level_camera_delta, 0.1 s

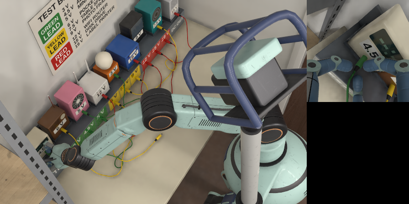R -497 1429 677, -66 66 37, 28 -25 93, 22, tips 0 -19 133, 16 9 133, -17 10 132. Base. Camera 1541, -6 84 53, 100 7 0

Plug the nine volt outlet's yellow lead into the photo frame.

R506491496500500500501t500500500i500500500m500501500 B500500500
